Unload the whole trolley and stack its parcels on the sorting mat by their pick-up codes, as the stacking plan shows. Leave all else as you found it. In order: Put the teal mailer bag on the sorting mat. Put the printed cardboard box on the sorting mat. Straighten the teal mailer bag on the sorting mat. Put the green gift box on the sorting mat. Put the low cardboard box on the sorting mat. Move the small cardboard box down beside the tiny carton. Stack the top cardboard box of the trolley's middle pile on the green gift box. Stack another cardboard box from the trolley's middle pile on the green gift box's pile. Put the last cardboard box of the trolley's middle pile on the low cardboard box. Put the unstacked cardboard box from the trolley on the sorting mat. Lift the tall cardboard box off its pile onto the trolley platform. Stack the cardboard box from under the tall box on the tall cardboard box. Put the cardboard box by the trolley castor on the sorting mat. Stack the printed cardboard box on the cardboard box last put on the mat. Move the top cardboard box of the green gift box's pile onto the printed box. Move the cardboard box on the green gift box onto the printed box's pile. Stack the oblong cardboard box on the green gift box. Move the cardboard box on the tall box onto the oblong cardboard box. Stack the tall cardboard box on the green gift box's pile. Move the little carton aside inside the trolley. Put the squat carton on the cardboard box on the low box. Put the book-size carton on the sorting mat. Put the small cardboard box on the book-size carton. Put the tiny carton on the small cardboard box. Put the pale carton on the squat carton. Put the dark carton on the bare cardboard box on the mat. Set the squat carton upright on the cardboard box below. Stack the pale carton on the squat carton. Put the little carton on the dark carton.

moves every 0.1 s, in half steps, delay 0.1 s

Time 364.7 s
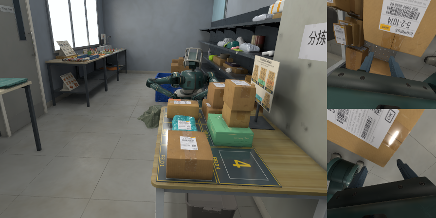C520 R528713794498600502429500430084e464630819 L584711773504598482500518598044e649631803

R508452466502482501500e508482488 L506454529498482499500e510458503
R511474450502474501500e518482471 L506474543496474498500
R514488438500468500500e527486462 L510490554495468497500
R517500433500466500500 L512500559494466495500
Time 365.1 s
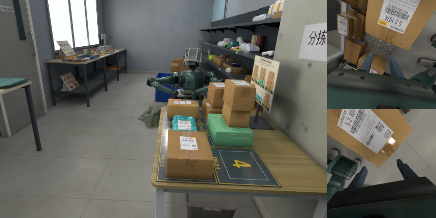C520 R530704785497600502441500419084e466626817 L585703781508598480485521597044e650623803

R517502433500466500500 L512504559494466495500
R515504436500466500500 L511506556495466497500
R513502444498472499500 L510504549496470498500
R511502459498480499500 L507504537497478496500
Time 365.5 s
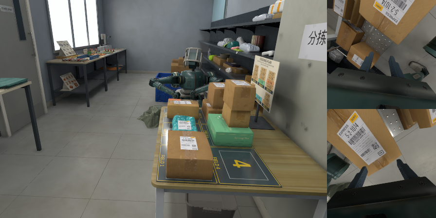C520 R533704771496600502463501407084e473625808 L588704793515596478462526589044e649622803

R507502472498486499500 L504502524499486497500
R504500487498492499500 L502500514
L500500504500498500500
R500500500500500500500
